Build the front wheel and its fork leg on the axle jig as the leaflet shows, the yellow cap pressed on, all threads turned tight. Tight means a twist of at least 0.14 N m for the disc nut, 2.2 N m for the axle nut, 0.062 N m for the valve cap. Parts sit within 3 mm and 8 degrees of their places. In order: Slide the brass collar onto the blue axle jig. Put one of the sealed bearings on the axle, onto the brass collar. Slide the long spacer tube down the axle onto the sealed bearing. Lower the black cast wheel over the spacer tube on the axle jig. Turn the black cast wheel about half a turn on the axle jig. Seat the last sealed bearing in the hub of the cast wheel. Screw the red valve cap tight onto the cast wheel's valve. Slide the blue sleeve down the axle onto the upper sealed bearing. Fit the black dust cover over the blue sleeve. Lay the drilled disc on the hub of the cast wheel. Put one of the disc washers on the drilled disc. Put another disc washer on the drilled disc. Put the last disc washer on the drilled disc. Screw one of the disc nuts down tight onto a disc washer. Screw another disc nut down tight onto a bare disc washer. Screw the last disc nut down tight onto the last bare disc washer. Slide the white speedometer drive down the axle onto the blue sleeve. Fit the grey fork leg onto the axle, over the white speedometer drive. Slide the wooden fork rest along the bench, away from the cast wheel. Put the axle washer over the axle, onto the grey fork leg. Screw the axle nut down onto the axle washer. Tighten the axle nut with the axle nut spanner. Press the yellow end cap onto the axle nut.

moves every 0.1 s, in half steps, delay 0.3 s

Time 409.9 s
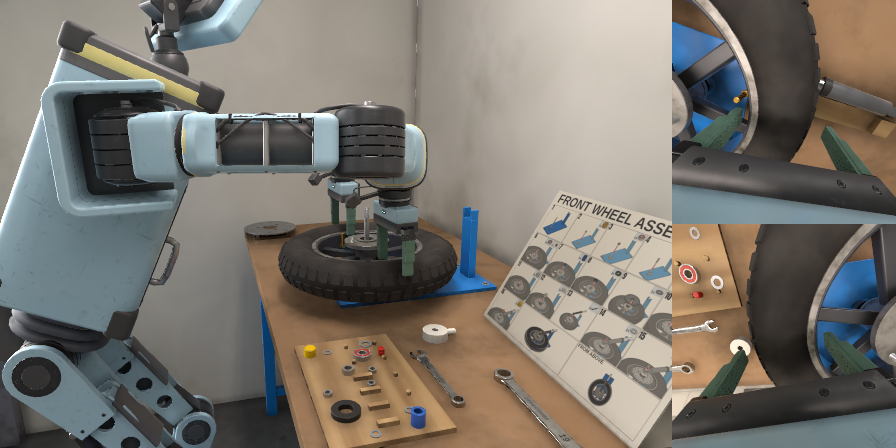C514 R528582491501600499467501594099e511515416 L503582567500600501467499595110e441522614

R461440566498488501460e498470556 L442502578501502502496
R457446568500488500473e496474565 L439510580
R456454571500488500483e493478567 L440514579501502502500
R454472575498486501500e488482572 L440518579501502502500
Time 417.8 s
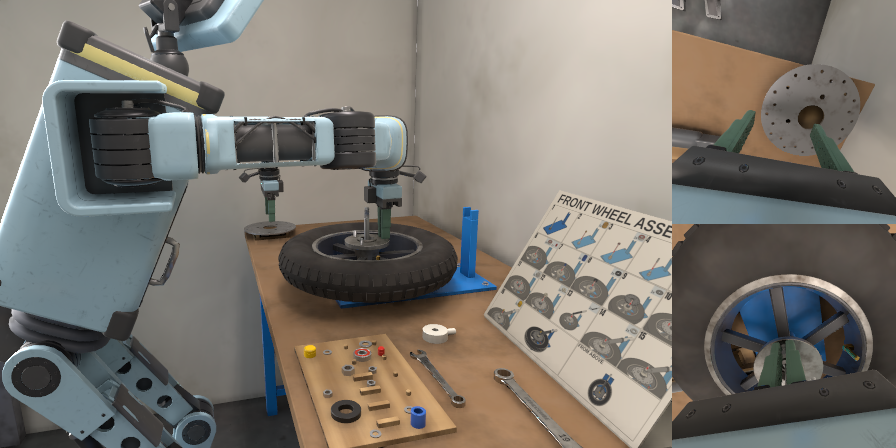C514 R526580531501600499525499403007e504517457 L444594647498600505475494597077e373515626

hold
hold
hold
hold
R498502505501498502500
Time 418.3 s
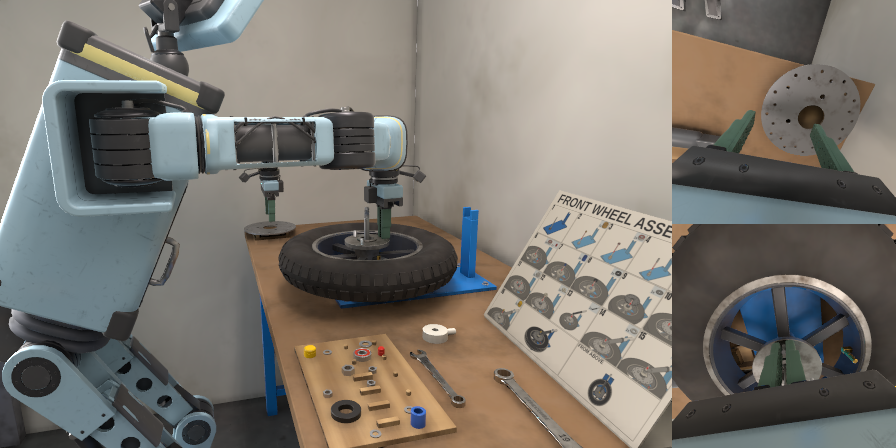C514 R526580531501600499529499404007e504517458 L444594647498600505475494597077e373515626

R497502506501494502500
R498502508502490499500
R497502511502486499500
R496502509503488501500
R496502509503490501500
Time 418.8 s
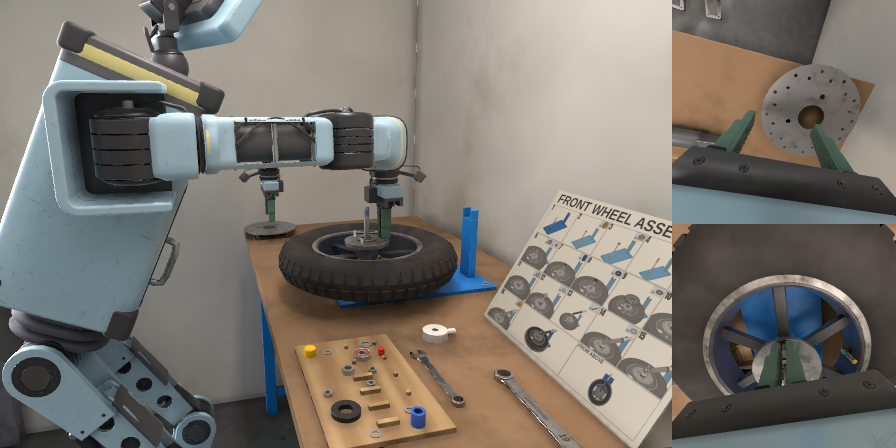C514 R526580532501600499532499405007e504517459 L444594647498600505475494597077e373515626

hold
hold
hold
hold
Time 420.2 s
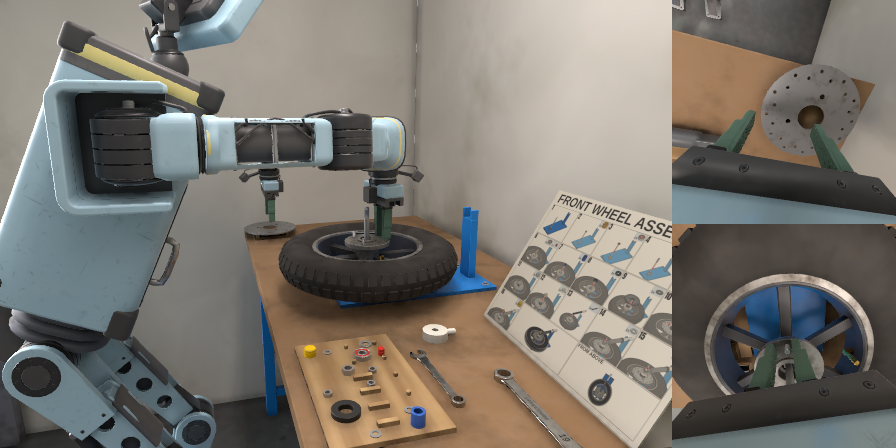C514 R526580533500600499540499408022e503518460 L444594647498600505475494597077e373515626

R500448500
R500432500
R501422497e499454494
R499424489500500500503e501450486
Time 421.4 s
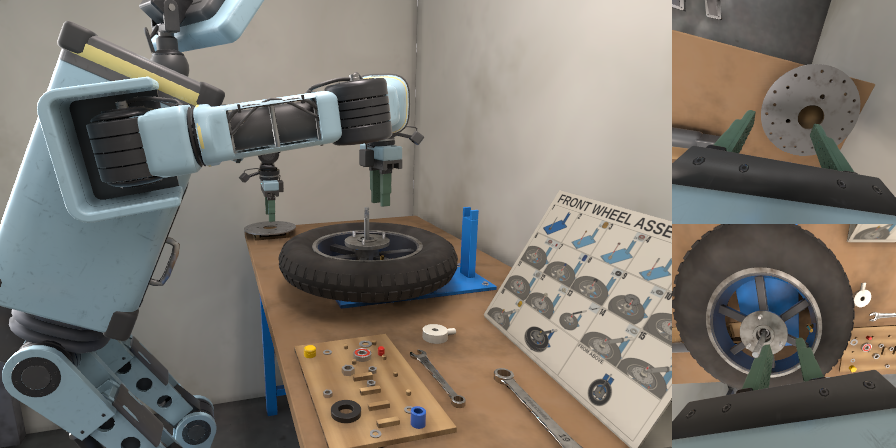C514 R522558516501600500540500408033e509505440 L444594647498600505475495597077e373516626

R480544407
R481542408
R482544407
R481546408498500501503
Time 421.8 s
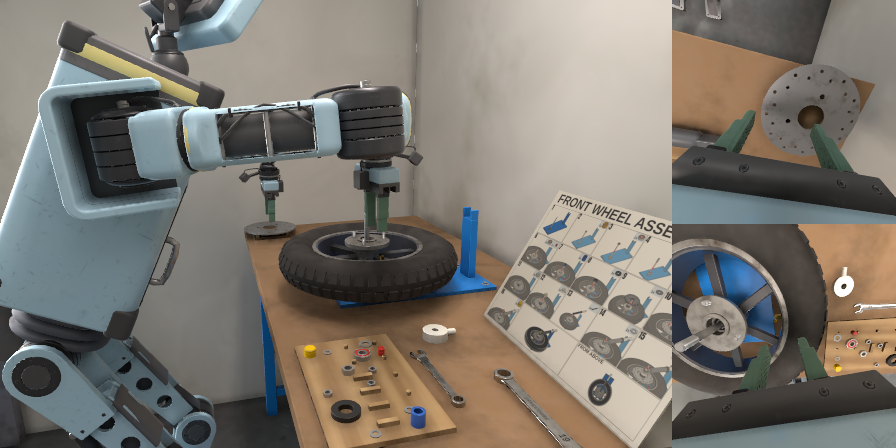C514 R519567496501600500540500408039e511509418 L444594647498600505475495597077e373515626

R482550412e474518421
R483556416e470516423
R484562420
R485566424
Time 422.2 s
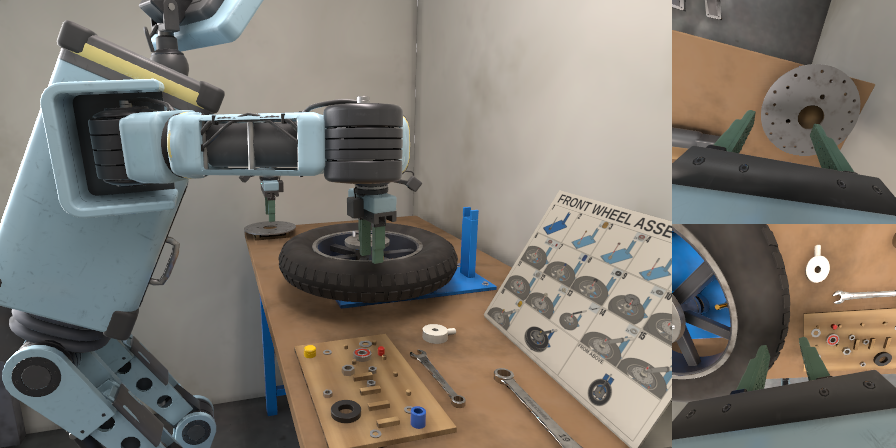C514 R515577475500600500540500408042e507514398 L444594647498600505475495597077e373515626

R486564426
R487560432
R489546449
R495528469
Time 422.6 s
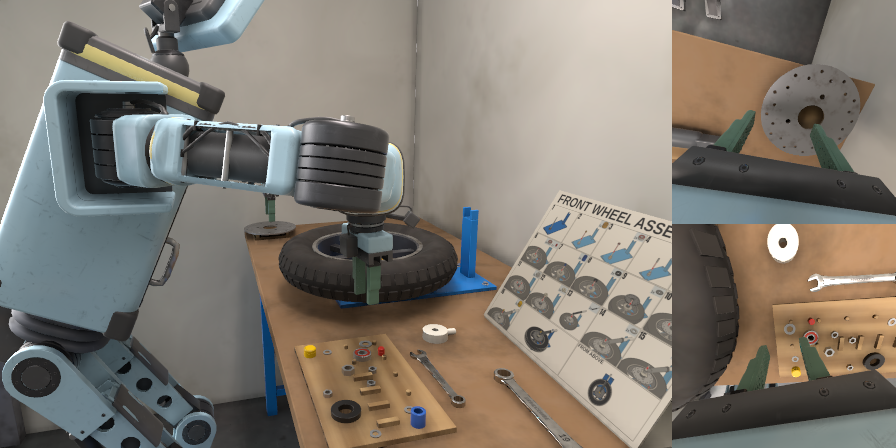C514 R511590457500600500540500408042e500519382 L444594647498600505475495597077e373516626

R499512485
hold
R500500500
hold
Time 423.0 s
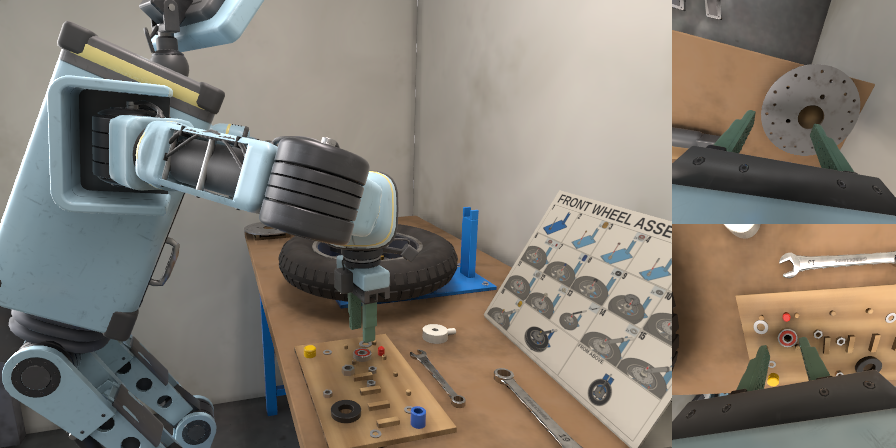C514 R509600446500600500540500408042e494523373 L444594647498600505475495597077e373516626

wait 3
R500508500
R500516500
R500524500
R500526500498500501500
R499524498
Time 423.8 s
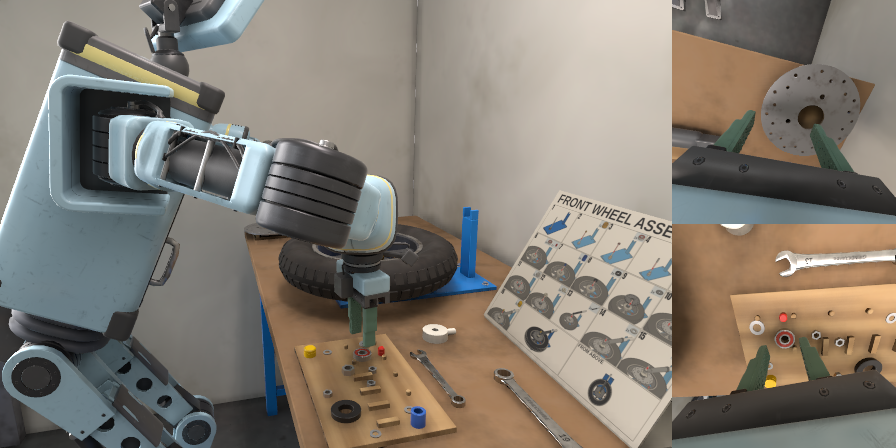C514 R509602445500600500540500408042e493524373 L444594647498600505475495597077e373516626

R499520498
R500514500
R500508500
R500504500
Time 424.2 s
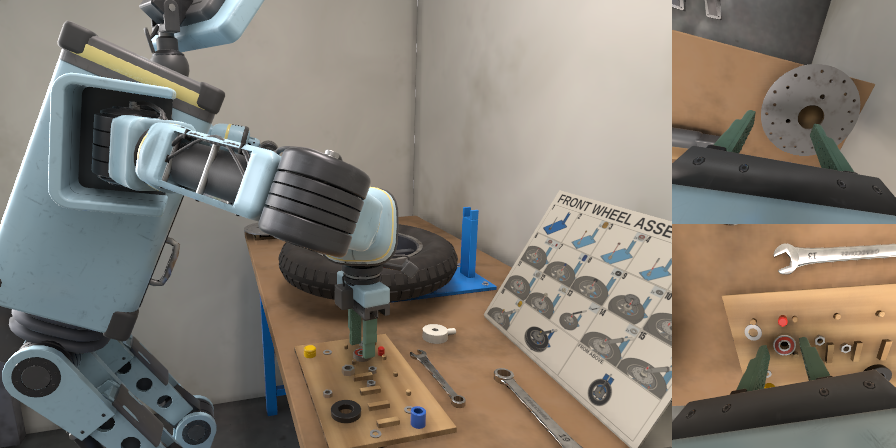C514 R509607445499600499540500408042e494526374 L444594647498600505475495597077e373516626

hold
R502500499500500500496
hold
R500500500500500500496
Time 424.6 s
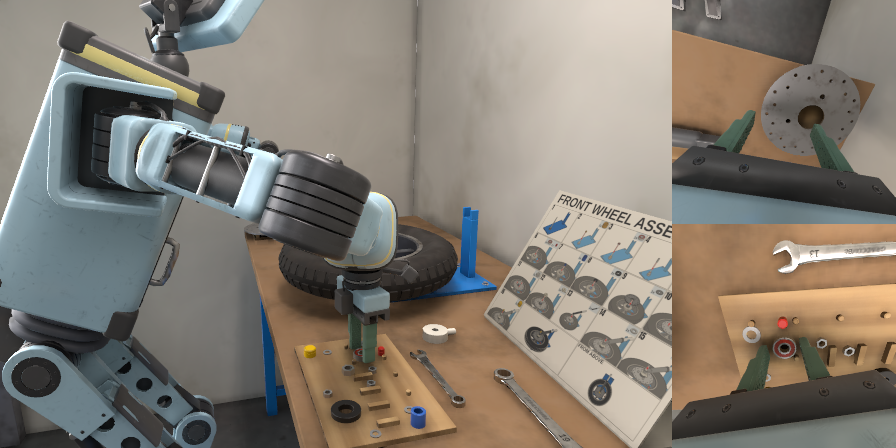C514 R509609445499600499540500408042e494527374 L444594647498600505475495597077e373516626

hold
R500500500500500500496
hold
R500500500500500500496
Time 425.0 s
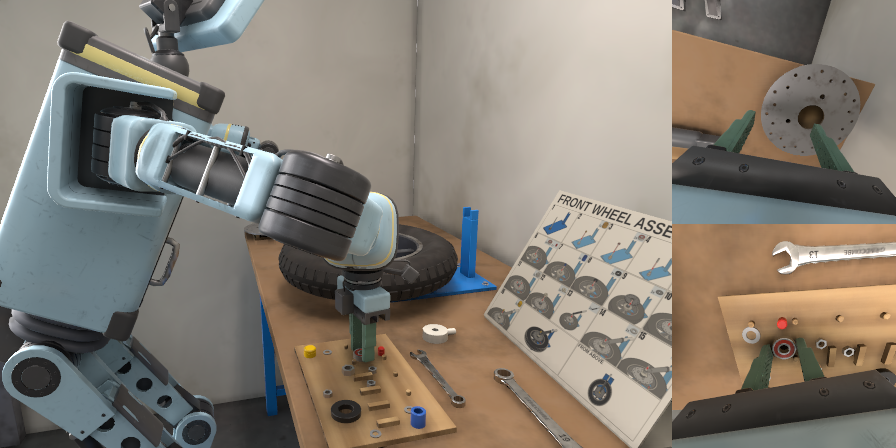C514 R509609445499600499540500408034e494527374 L444594647498600505475495597077e373516626

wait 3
R499488503
R501474506500502500500
R502454521500506500500e511478512
R504440541500508500500e523472526
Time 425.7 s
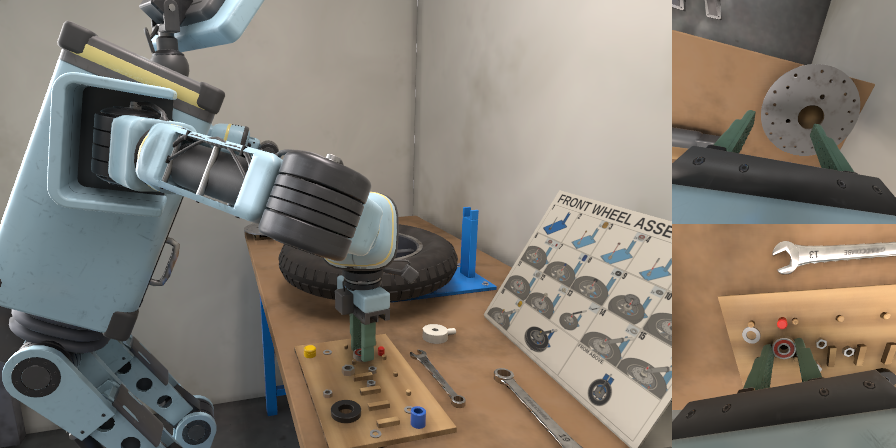C514 R509609445499600499540500408031e494527374 L444594647498600505475495597077e373516626

R506434562500512500500
R506434576500516500500
R507434580500516500500
R507436580500516500500
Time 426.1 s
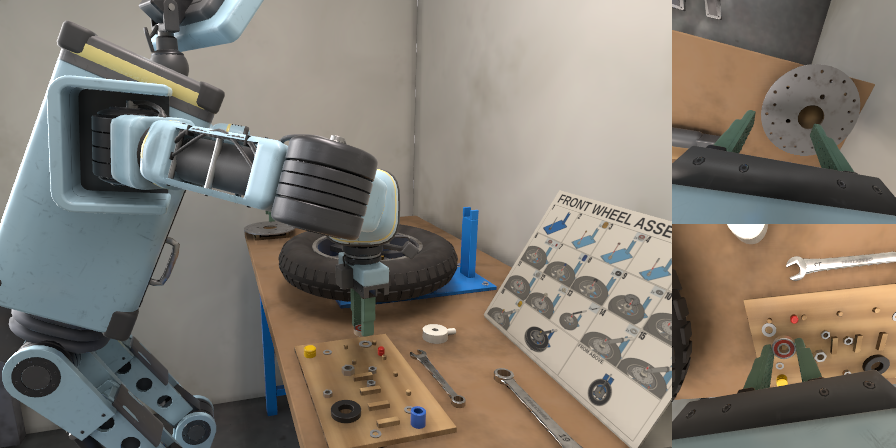C514 R510598452500600499535500407031e497523377 L444594647498600505475494597077e373516626

R508438579500516500500
R508438582500518500500e528468578
R508442587500518500500e525466584
R509446588500518500500
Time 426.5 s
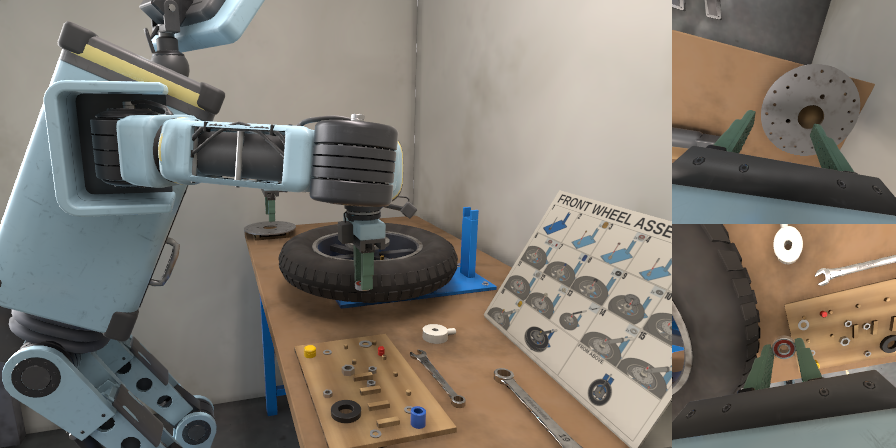C514 R511583469500600499523499403031e505518391 L444594647498600505475494597077e373516626

R509450588500518500500
R509448588500518500500
R509450588500518500500
R510450590500518500500e497470588
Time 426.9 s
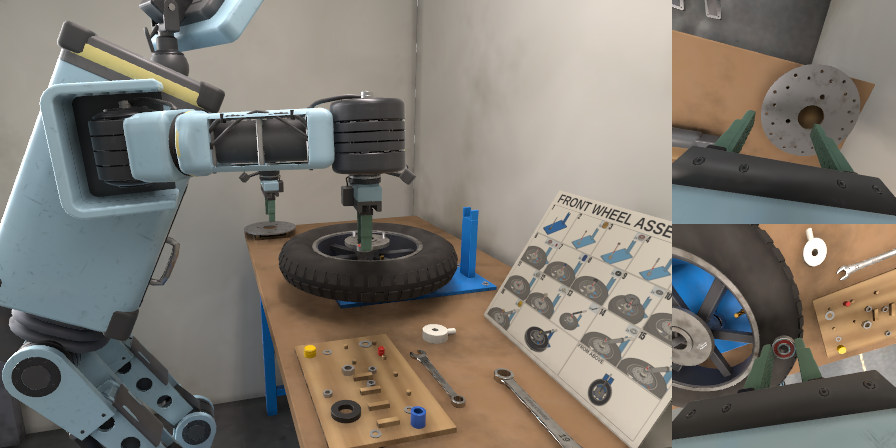C514 R513571488500600498510498400031e510512409 L444594647498600505475494597077e373516626

R510450590500518500500e491468589
R507452589500518500500e485476592
R507454585500518500500e480478590
R508456579500516500500e474476584
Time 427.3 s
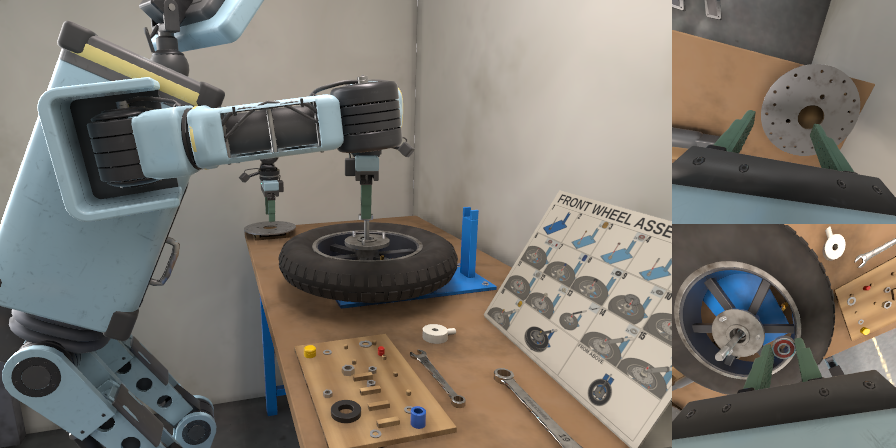C514 R514559508499600498496498400031e511506429 L444594647498600505475494597077e373516626

R506466558502512499500
R504480537502508499500
R502490517
hold
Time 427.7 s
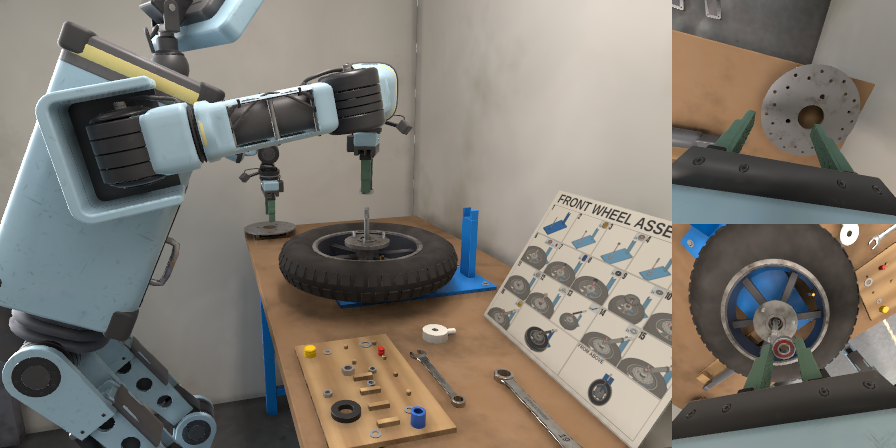C514 R515549526498600498483497402031e506501449 L444594647498600505475494597077e373516626

hold
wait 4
R502508499
R502520499
R499534498
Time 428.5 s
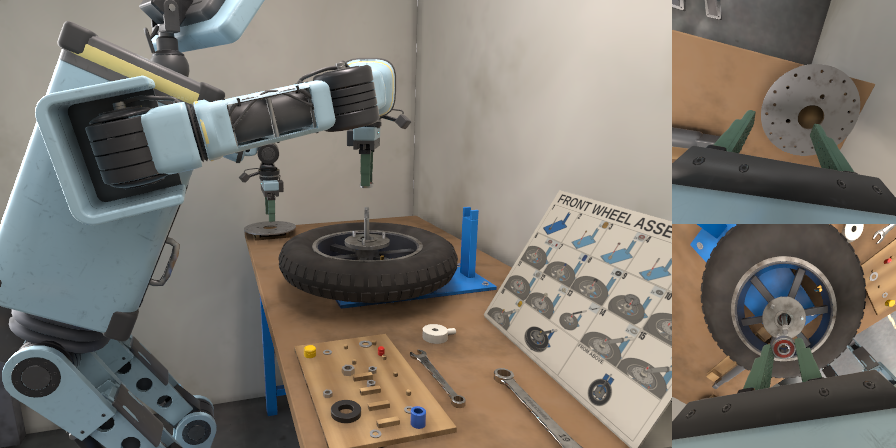C514 R516547530499600498480498402031e504500454 L444594647498600505475495597077e373516626

R501542497
R501542497
R501536497
R499530498
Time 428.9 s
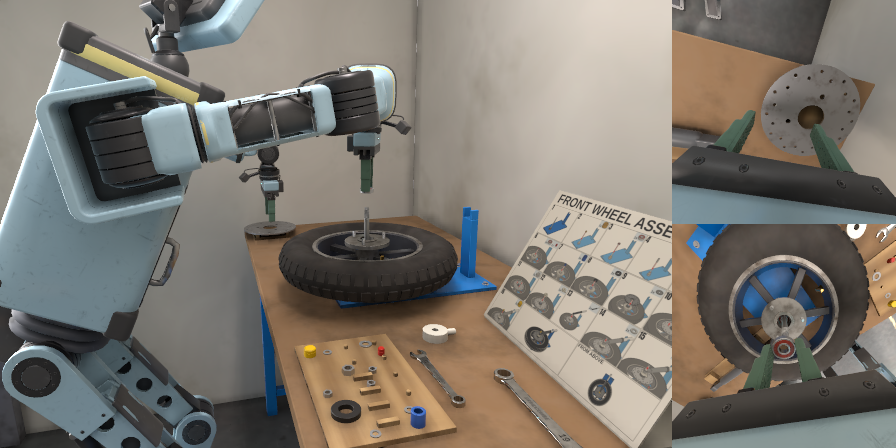C514 R516552530499600498481498402031e505502454 L444594647498600505475495597077e373516626

R499528498
R500540500e501512497
R500554500499502498500
R498558501
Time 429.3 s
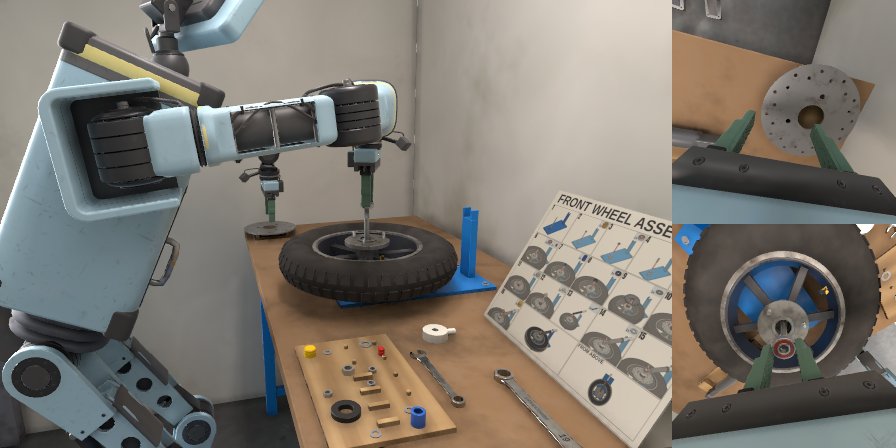C514 R516560529499600498481498402031e506507453 L444594647498600505475495597077e373516626

R500558500500500500500
R500544500
R500530500
R500516500
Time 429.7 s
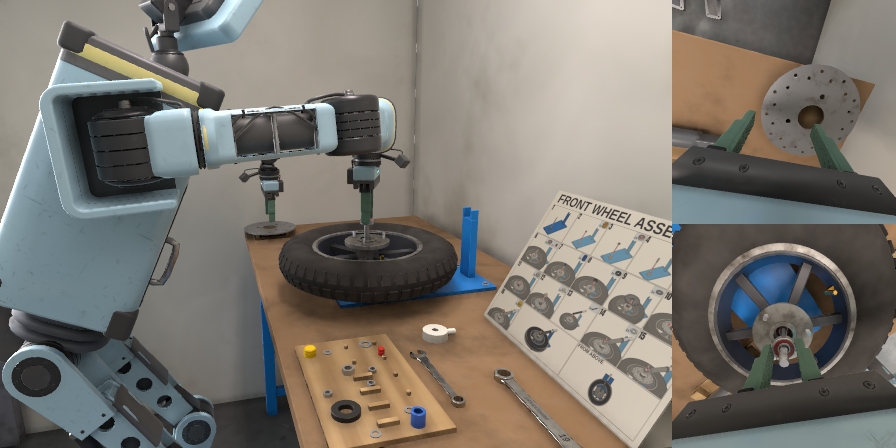C514 R516571529499600498480498402031e506511453 L444594647498600505475495597077e373516626

R500510500
hold
hold
R500502500500500500510
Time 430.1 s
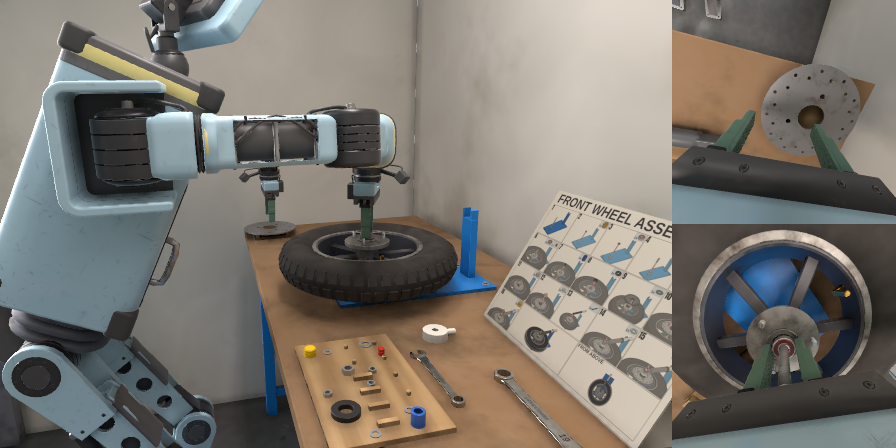C514 R516578529499600498480498402031e506516453 L444594647498600505475495597077e373516626

R500502500500500500509
hold
hold
hold
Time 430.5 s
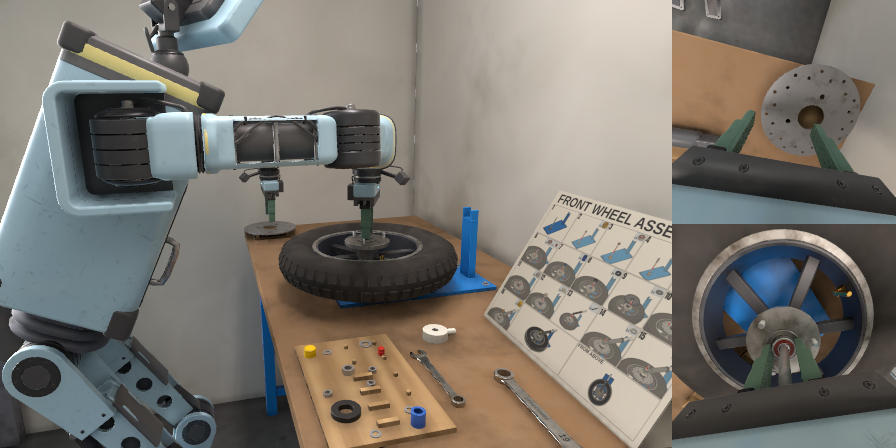C514 R516578529499600499480498402035e506516453 L444594647498600505475495597077e373516626

hold
R500502500
R500504500
R500508500
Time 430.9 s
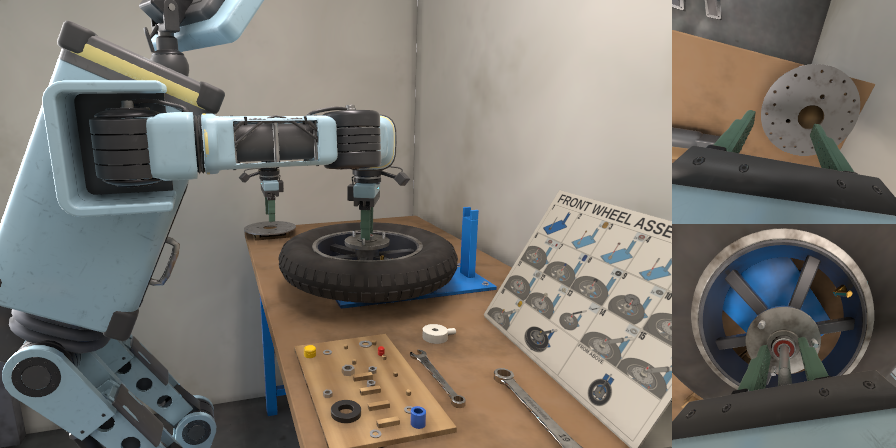C514 R516579529499600499480498402040e506516453 L444594647498600505475495597077e373516626

R500510500
R499512498
R499514498
R499516498
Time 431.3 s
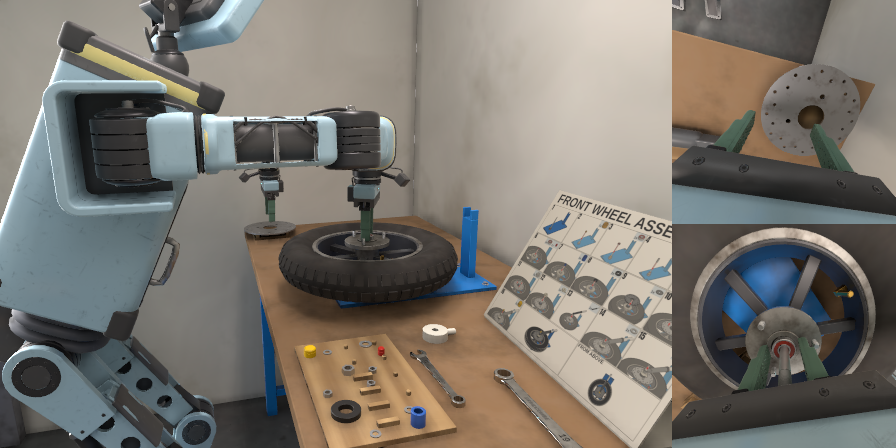C514 R516579529499600499480499402040e506517453 L444594647498600505475494597077e373515626

hold
R498516496
hold
R495516496
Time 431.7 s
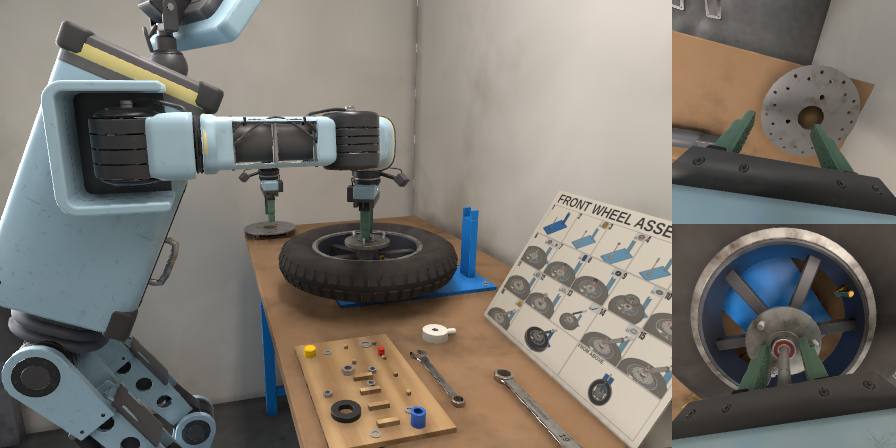C514 R516579529500600499480499402040e506517453 L443594647498600505475494597077e373515626

hold
hold
hold
hold
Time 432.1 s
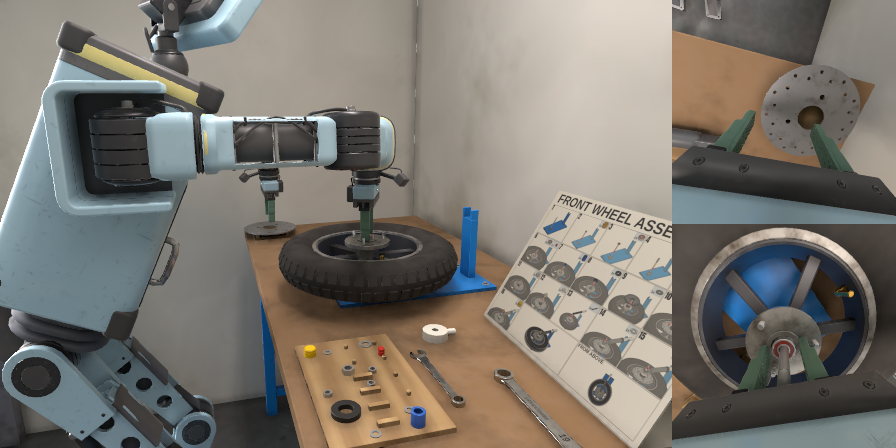C514 R516579529500600499480499402040e506517453 L444594647498600505475495597077e373516626

R494516494
hold
R494516492
R504500503500500500500
R504500503
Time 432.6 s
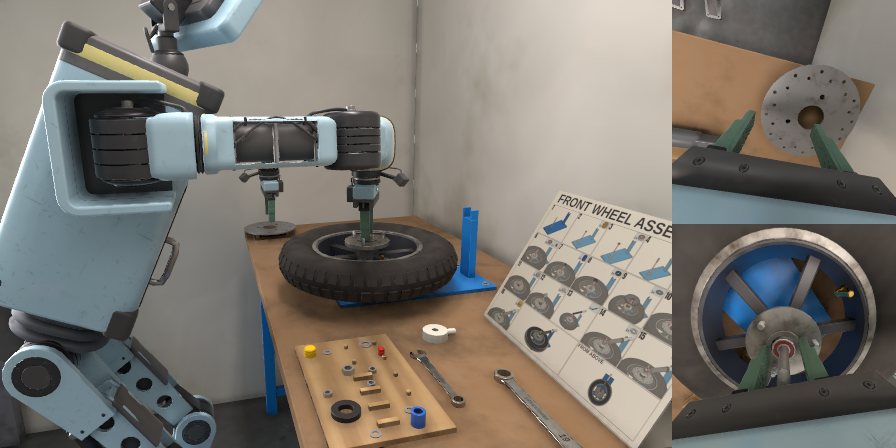C514 R516579529500600499480499402040e506517453 L444594647498600505475495597077e373516626

hold
R501500502500500500500
R500500500
R500496500
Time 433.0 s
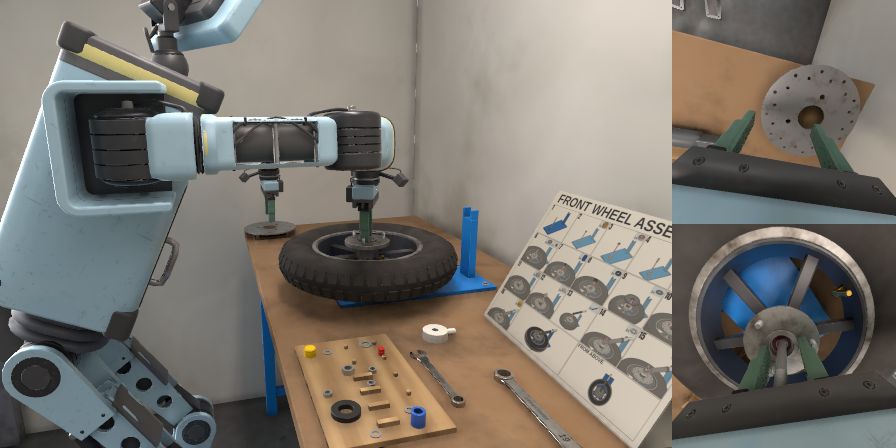C514 R515579529500600499480499402040e506517452 L444594647498600505475494597077e373516626

R500484500
R500462500
R500440500
R502426499
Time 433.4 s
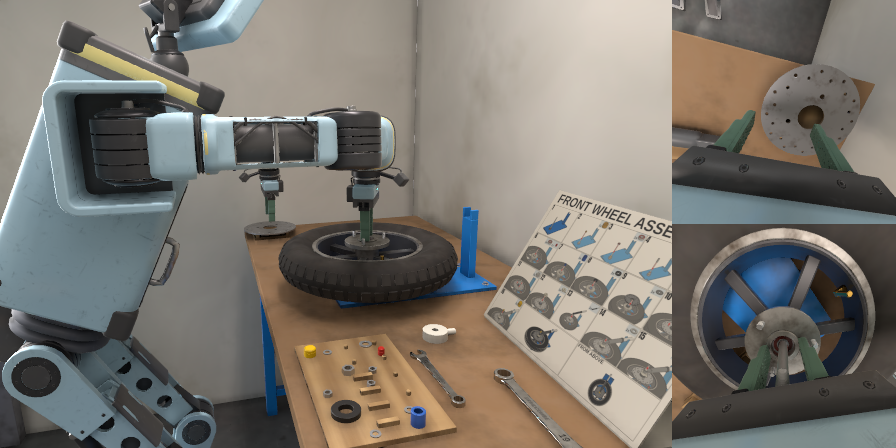C514 R516579529500600499480499402040e506517452 L444594647498600505475494597077e373516626

R502422495500502500500e499454494
R500432484500508500497
R501454463500516500500
R501482443501524502497
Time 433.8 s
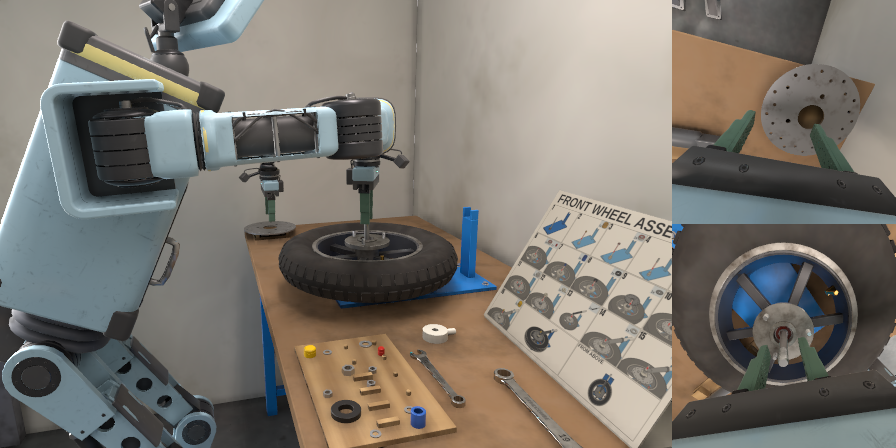C514 R516567529501600499480500402040e506511452 L444594647498600505475495597077e373515626

R502504427501532502500
R500524419498536501497e515506417
R500536416498536501500e511512419
R501538418500534500500e507514419
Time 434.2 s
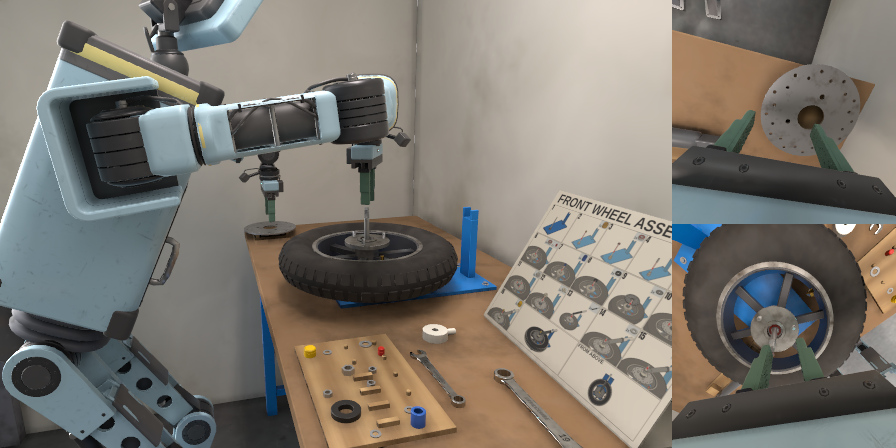C514 R516556521501600500469500405034e508505444 L444594647498600505475495597077e373515626

R501540418500536500500e502518419
R500540416499536503496e498518420
R500542416499536503500e492516418
R501540418500536500497
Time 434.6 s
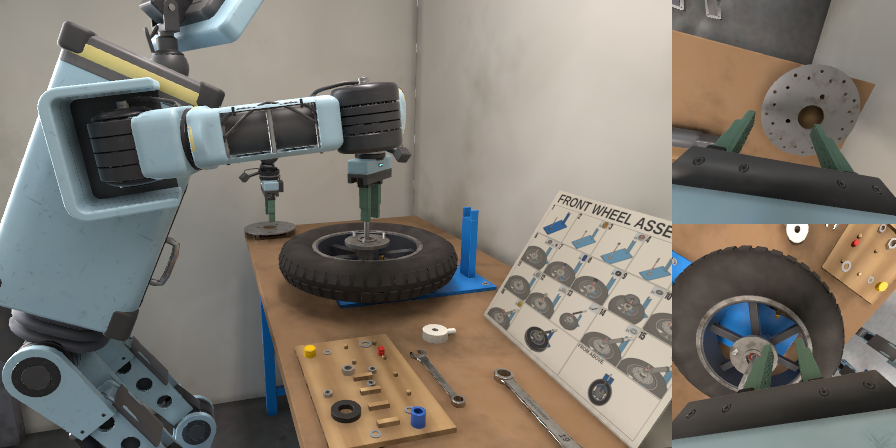C514 R516563503501600500444500417031e511507425 L444594647498600505475495597077e373516626

R501540418500534500500
R499544417498534501500
R501546418500534500500
R501554420500534500500
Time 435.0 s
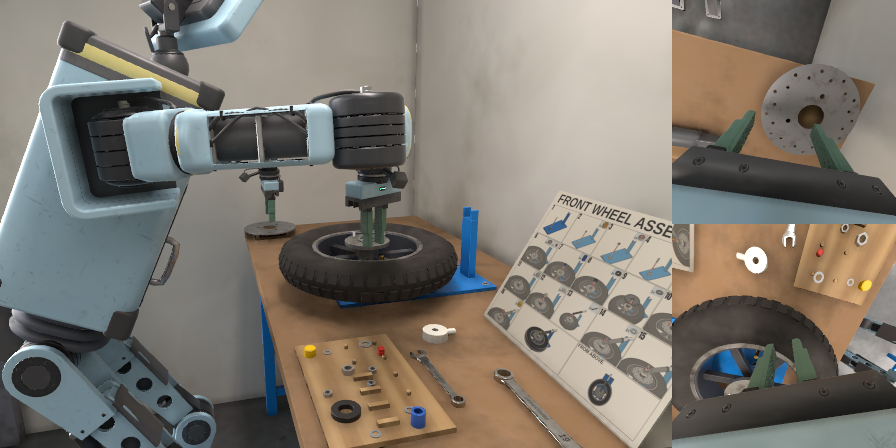C514 R517572484500600500423500436024e509511407 L444594647498600505475495597077e373515626

R502562422498534501500e472524438
R501566425500532500497e469522442
R500566428500530500500e468522444
R500556436500526500500
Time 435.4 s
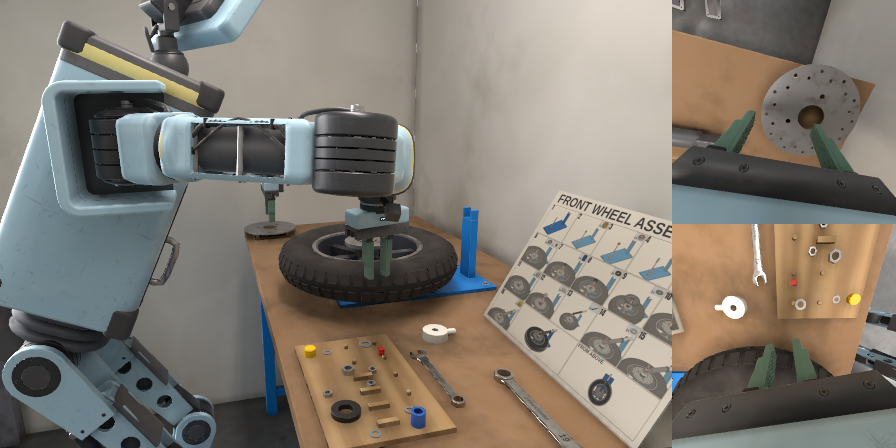C514 R517583466500600500409500458024e504517390 L444594647498600505475495597077e373515626

R502538456500520500500
R500522475500512500500
R500510491
hold
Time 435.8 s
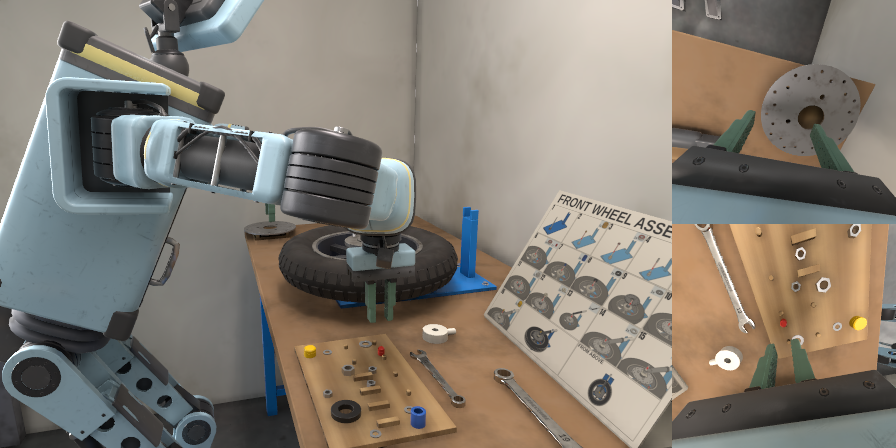C514 R518597451500600500402500480021e498522378 L444594647498600505475495597077e373516626

hold
hold
R500500500
hold
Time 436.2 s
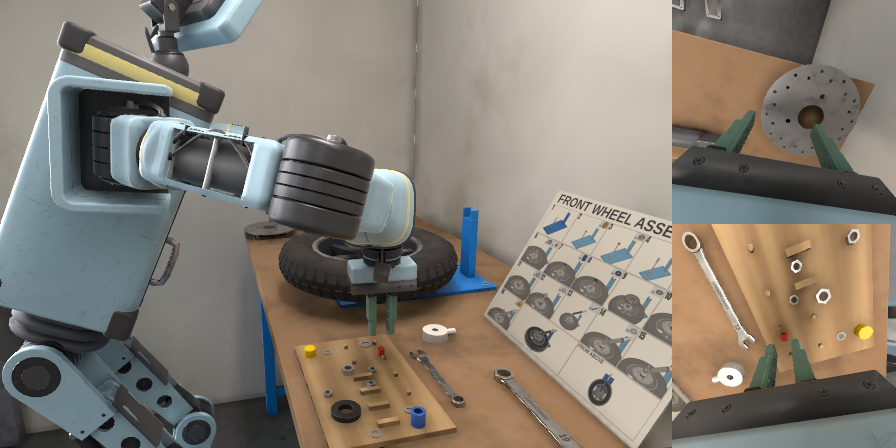C514 R518600447500600500401500486021e496523376 L444594647498600505475495597077e373516626

hold
R500508500
R499516498
R499526498
R499532498498500501500
R500530500
R500522500
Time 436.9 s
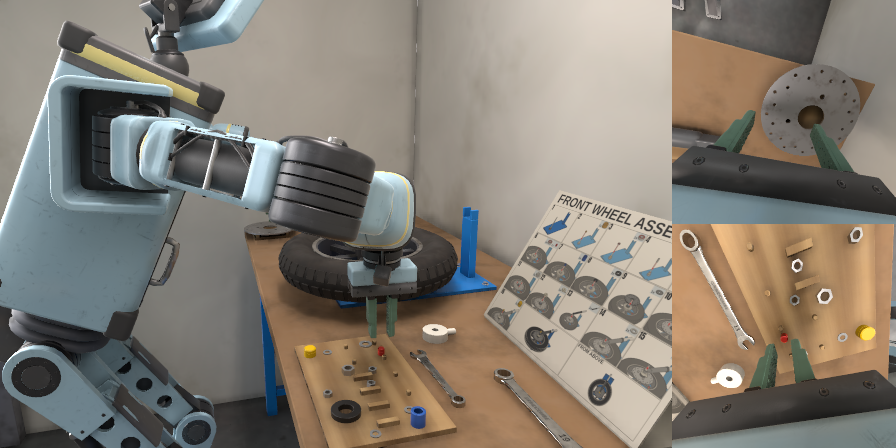C514 R518601447500600500401500486021e496523376 L444594647498600505475495597077e373516626

R500514500
R500508500
R500504500
hold
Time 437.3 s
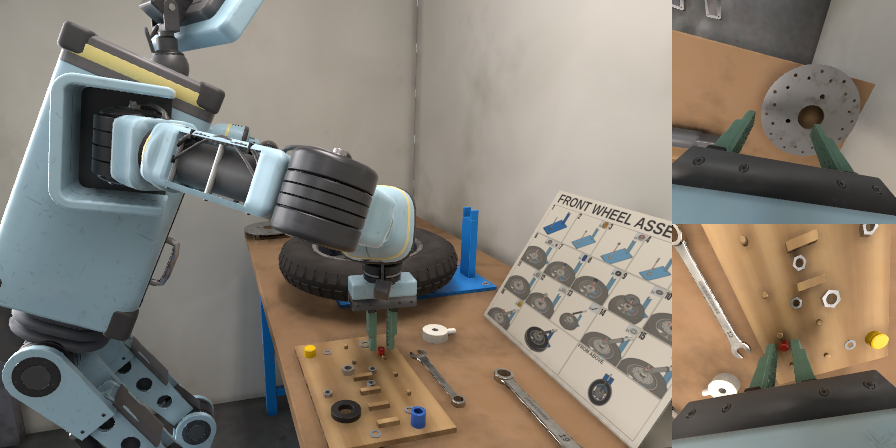C514 R518607447499600500401499486021e496526378 L444594647498600505475495597077e373516626

R500500500500500500479
hold
hold
hold
